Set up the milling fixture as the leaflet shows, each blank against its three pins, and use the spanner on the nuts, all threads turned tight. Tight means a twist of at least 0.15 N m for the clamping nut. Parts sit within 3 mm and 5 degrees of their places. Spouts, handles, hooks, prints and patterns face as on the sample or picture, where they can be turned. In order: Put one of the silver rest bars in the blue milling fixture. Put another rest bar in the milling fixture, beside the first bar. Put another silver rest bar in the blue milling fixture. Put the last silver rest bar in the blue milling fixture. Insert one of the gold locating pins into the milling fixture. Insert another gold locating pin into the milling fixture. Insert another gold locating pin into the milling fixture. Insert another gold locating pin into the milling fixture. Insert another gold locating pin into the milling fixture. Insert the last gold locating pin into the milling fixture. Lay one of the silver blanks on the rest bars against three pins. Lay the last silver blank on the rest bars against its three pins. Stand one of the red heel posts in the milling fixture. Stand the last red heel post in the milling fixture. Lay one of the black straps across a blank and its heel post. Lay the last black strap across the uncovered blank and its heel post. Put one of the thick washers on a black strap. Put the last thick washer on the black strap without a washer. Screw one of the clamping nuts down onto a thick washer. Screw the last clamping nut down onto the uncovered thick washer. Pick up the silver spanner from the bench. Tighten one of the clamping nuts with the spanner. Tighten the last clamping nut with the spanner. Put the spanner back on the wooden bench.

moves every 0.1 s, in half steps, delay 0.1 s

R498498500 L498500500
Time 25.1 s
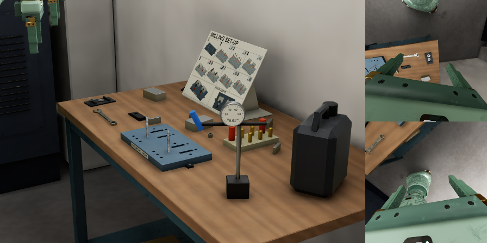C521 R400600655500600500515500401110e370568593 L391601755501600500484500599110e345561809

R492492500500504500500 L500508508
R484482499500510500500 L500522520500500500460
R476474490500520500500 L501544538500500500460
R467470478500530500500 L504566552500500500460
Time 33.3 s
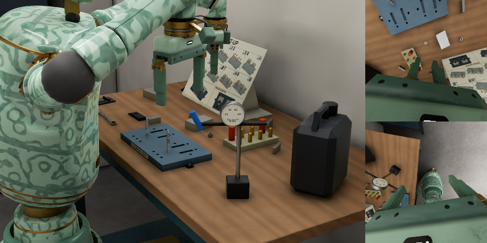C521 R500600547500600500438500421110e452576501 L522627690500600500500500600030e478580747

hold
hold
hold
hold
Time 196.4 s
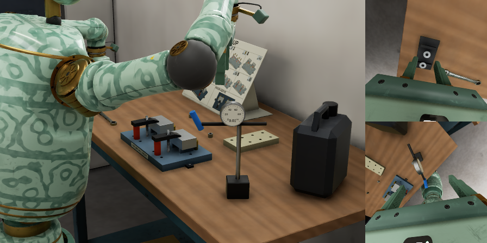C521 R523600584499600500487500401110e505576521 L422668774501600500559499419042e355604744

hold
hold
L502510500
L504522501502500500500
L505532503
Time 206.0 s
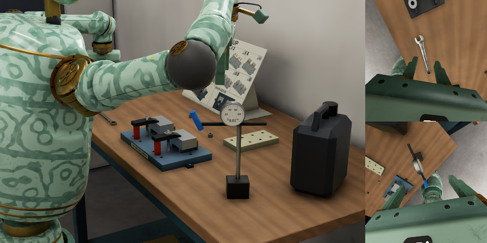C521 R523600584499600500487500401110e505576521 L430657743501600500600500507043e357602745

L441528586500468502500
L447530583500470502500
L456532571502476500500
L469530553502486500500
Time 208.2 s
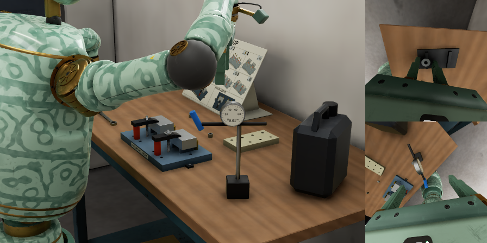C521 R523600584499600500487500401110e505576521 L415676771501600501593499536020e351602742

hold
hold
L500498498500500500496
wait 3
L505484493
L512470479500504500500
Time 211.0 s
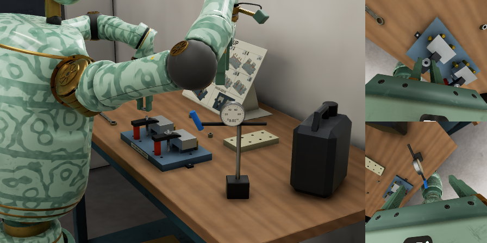C521 R523600584499600500487500401110e505576521 L470654682500600502587500451020e425603740

L509504484
hold
hold
hold
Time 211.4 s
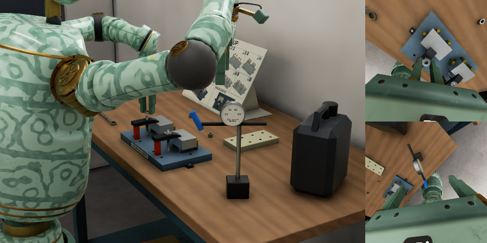C521 R523600584499600500487500401110e505576521 L472655679501600501587500451020e430603737

hold
hold
L498500500
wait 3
L495504497
L493510495
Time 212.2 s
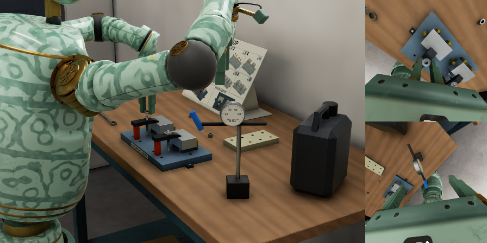C521 R523600584499600500487500401110e505576521 L472655679501600501587500452020e429603737

L495512497498500500500
L498510498
L498508498
L498508498
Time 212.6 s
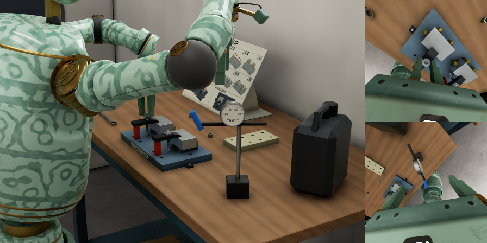C521 R523600584499600500487500401110e505576521 L471658679501600500588500452020e429605738

L498510498
L498512500
L498508500
hold
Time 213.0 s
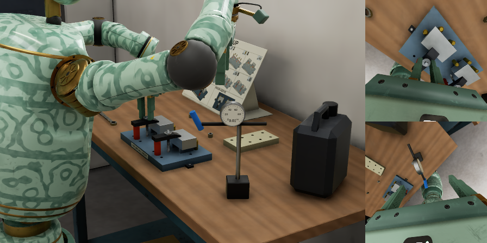C521 R523600584499600500487500401110e505576521 L471660679501600500587499452020e429607738

hold
L498500500500500500511
hold
hold
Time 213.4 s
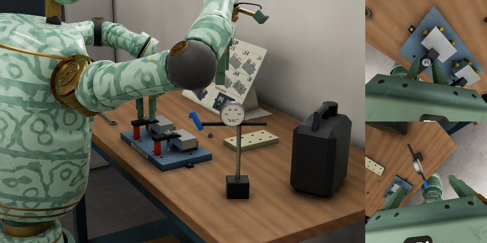C521 R523600584499600500487500401110e505576521 L471660679501600500588499452031e429607738

L500498500
L500494500
L500478500
L502460500500498500500
L522458506500486500500
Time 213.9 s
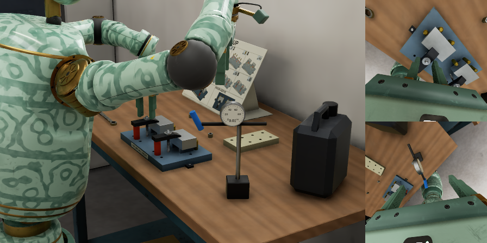C521 R523600585499600500487500401110e505576521 L471657679501600500588499452031e429606738

L543466514500472500500
L558472517500464500500
L562476517500460500503
L562480517502460500500
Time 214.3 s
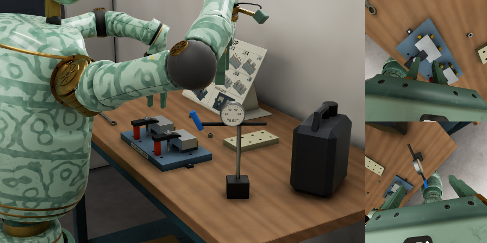C521 R523600585499600500487500401110e505576521 L481650681500600500596500470032e432599736

L562482517502462498500
L564486516500462498500
L566492514500462498500
L565502512502462498500
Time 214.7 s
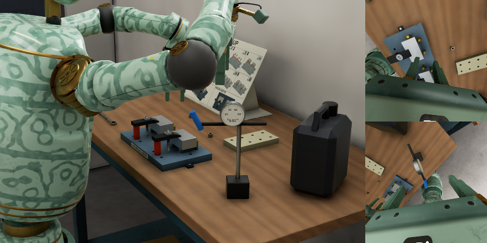C521 R523600584499600500487500401110e505576521 L494647685500600500600500499034e437595731

L563512510502460498500
L561522511500460498500
L557532512500462498500
L553540512500462500500
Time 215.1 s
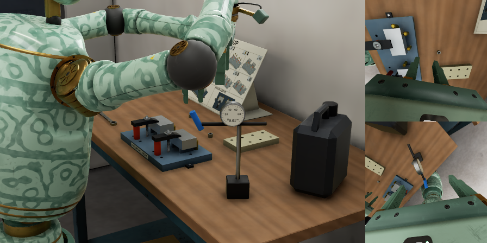C521 R523600584499600500487500401110e505576521 L508650687500600500596500527034e444595725

L549544511502462498500
L541552511502462498500
L530556511502464498500
L520550506500470498500
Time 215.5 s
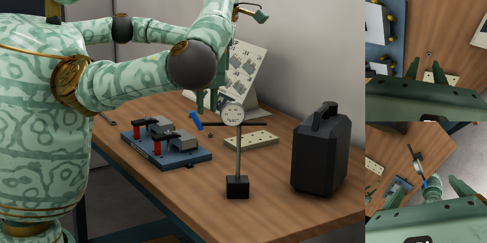C521 R523600584499600500487500401110e505576521 L517660690500600500585500553034e450600718

L511538502500478498500
L502520502500488498500
hold
hold
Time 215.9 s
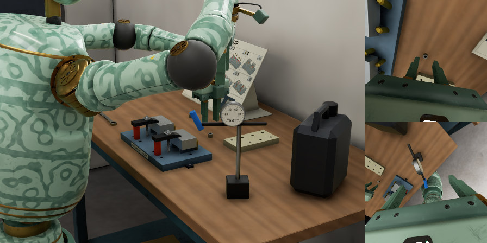C521 R523600584499600500487500401110e505576521 L520667691501600500577500564034e452605715

hold
L499514496
L499530496
L499540496
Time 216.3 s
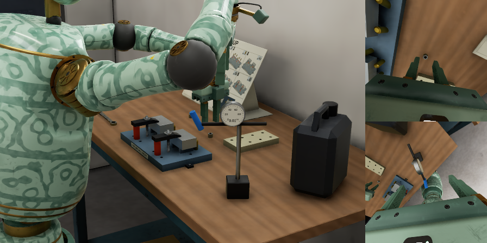C521 R523600584499600500487500401110e505576521 L520669690501600500577500564034e451605715

L500540498
L498536498
L498530500500500500500
L500518498
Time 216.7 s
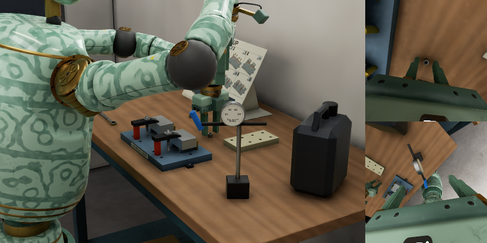C521 R523600584499600500487500401110e505576521 L520677690500600500577500564034e452610714

hold
hold
L498498500500500500466
hold
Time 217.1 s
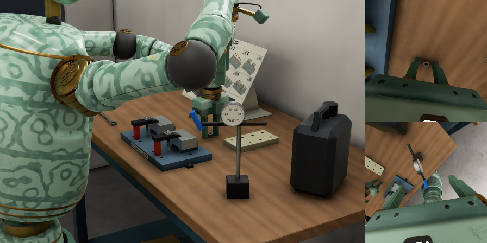C521 R523600584499600500487500401110e505576521 L520679690500600500577500564034e452612714

hold
hold
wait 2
L495482497
L490464488500498500500
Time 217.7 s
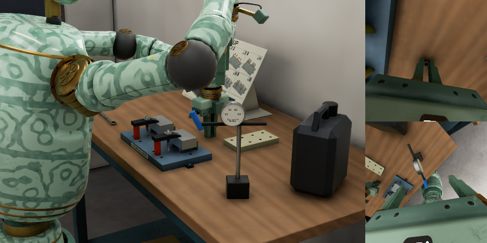C521 R523600584499600500487500401110e505576521 L520679690500600500577500564012e452612714

L475448466500490500500
L461440444500482500500
L451436432500480502500
L448438428498478502500
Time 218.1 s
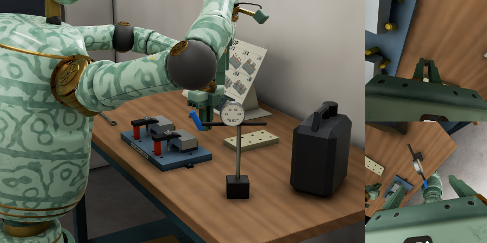C521 R523600584499600500487500401110e505576521 L515669683501600500573499569012e451605717

L447442425498478502500
L445444423498478500500
L440452420498478500500
L438464420498478502500
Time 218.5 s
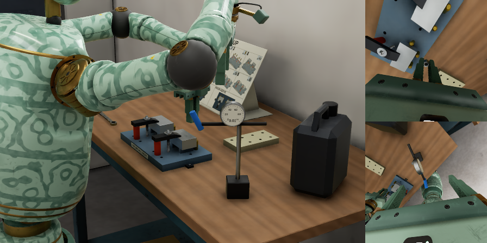C521 R523600584499600500487500401110e505576521 L504657668501600500561499579012e450594717

L439480426500482502500
L447494435500486502500
L461508454498490500500
L474514472498496500500
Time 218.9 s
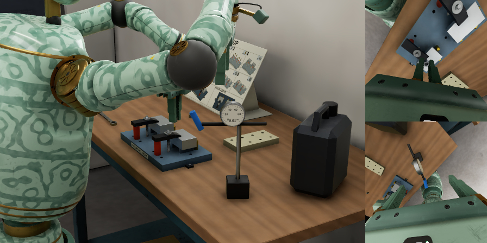C521 R523600584499600500487500401110e505576521 L492652653500600500550499587012e452586712

L488512488
hold
hold
hold
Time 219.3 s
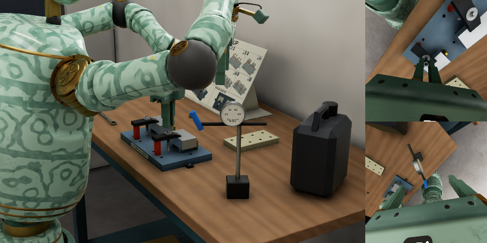C521 R523600584499600500487500401110e505576521 L489654649500600500549500587012e453586711

L498506498
L496512499
L496514499
L498510500
L500506500
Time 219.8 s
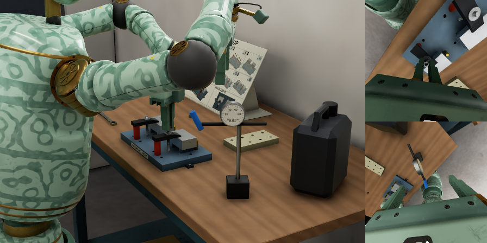C521 R523600584499600500487500401110e505576521 L488657649500600500549500587012e453587711

L500506498
hold
L500502498500500502500
hold
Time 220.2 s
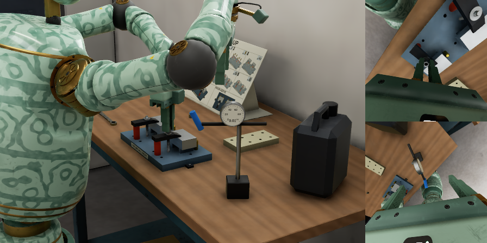C521 R523600584499600500487500401110e505576521 L488657649500600500549500587012e453588711

hold
L498502498500544500500
L498502498500588500500
L498502498500608500500
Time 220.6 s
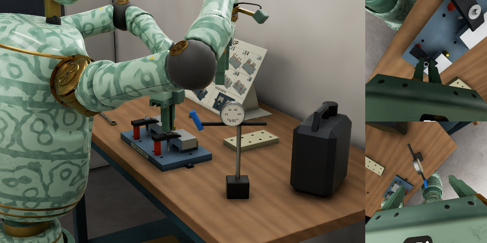C521 R523600584499600500487500401110e505576521 L488657649500600500558500582012e453589711

L498502498500610500500
L497502496500610500500
L497502496500610500500
L497502496500610500500
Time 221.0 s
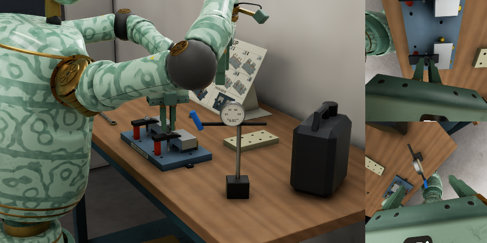C521 R523600585499600500487500401110e505576521 L488657649501600500599499517012e453597712

L497502496500610500500e498548500
L497502496500610500500
L497502496500610500500
L497502496500610500500
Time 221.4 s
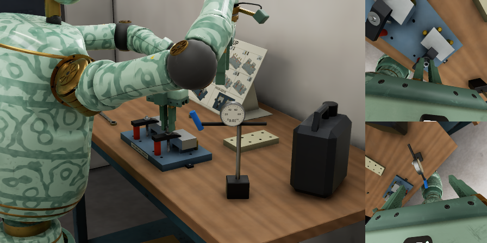C521 R523600585499600500487500401110e505575521 L489658649501600500582499442012e453606713

L497502496500610500500e499550492
L497502496500610500500
L497502494500610500500
L497502494500610500500
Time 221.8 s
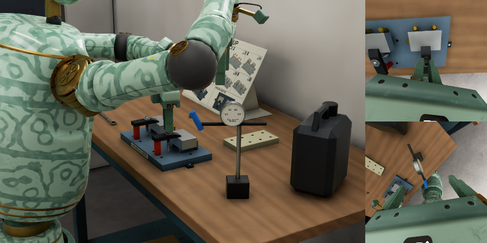C521 R523600585499600500487500401110e505576521 L489658649501600500516500401012e453615712

L497500494500610500500e495546485
L497500494500610500500
L497498496500610500500
L497496496500610502500e499516492
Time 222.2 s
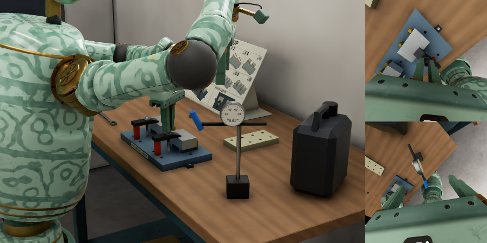C521 R523600585499600500487500401110e505575521 L489658650501600499442500419012e452623709

L497496496500604502500e502502498
L497496496500566500500
L497496496498526500500
hold
